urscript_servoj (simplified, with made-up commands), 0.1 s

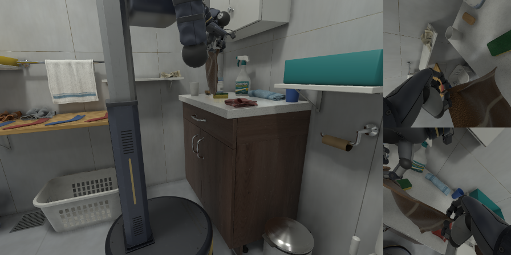R joints 10 -6 -56 128 -31 -116 43, 352 29 1104, 1 0 -100, 100 -8 1, 0, tips 18 35 107, 20 50 107, 7 45 62, -10 43 56, -22 42 51. L joints 96 37 -116 107 105 -102 146, 363 209 1107, -54 -21 -81, 5 -97 22, 0, tips 16 -39 107, 21 -53 107, 7 -45 62, -10 -43 56, -22 -42 51. Torso joints 897. Base. Camera -162 -812 1000, 38 89 -26, 91 -41 -3
right: servoj([0.1800, -0.1108, -0.9814, 2.2310, -0.5364, -2.0192, 0.7421])
right: rq_move(255)
right: set_thumb([0.018, 0.035, 0.107])
right: set_index([0.020, 0.050, 0.107])
right: set_middle([0.007, 0.045, 0.062])
right: set_ring([-0.010, 0.043, 0.056])
right: set_little([-0.022, 0.042, 0.051])
left: servoj([1.6741, 0.6467, -2.0239, 1.8748, 1.8339, -1.7799, 2.5510])
left: rq_move(255)
left: set_thumb([0.016, -0.039, 0.107])
left: set_index([0.021, -0.053, 0.107])
left: set_middle([0.007, -0.045, 0.062])
left: set_ring([-0.010, -0.043, 0.056])
left: set_little([-0.022, -0.042, 0.051])
set_torso([0.897])
set_base([0.000, 0.000, 0.0000])

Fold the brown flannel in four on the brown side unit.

right: servoj([0.1671, -0.1142, -0.9774, 2.2277, -0.5456, -2.0061, 0.7360])
right: rq_move(254)
right: set_thumb([0.018, 0.046, 0.101])
right: set_index([0.021, 0.041, 0.102])
right: set_middle([0.007, 0.045, 0.063])
right: set_ring([-0.011, 0.043, 0.056])
right: set_little([-0.021, 0.041, 0.051])
left: servoj([1.6695, 0.6305, -2.0451, 1.8276, 1.8909, -1.7848, 2.6003])
left: rq_move(254)
left: set_thumb([0.019, -0.048, 0.100])
left: set_index([0.021, -0.046, 0.103])
left: set_middle([0.007, -0.045, 0.063])
left: set_ring([-0.010, -0.042, 0.056])
set_torso([0.900])
